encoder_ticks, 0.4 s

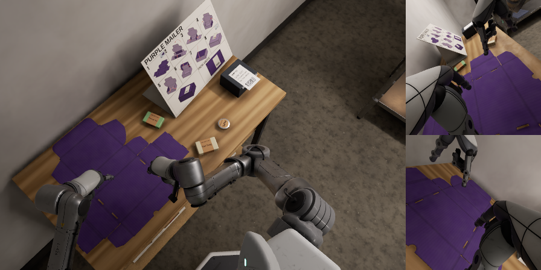R joints 34 28 -44 137 19 -111 57, 517 -93 129, 0 0 -100, 98 17 0, 71, tips 9 -10 133, 17 108 136, 7 47 80, -11 44 71. L joints 53 39 -39 103 80 -77 -20, 639 82 138, 0 0 -100, -17 99 0, 74, tips 9 10 133, 17 -112 134, 6 -47 81, -11 -43 72. Torso joints 784. Base. Camera 170 115 1303, 27 -33 -90, -74 -67 2
2435,2364,1553,3608,2264,788,2695,71,9,-10,133,17,108,136,7,47,80,-11,44,71,2648,2492,1607,3221,2961,1170,1823,74,9,10,133,17,-112,134,6,-47,81,-11,-43,72,784,0,0,2048

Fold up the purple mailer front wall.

2415,2289,1363,3558,1973,824,2787,58,11,2,134,16,100,136,7,47,81,-11,44,71,2633,2421,1556,3126,2928,1216,1733,56,11,-2,134,16,-99,135,6,-47,81,-11,-43,72,784,0,0,2048
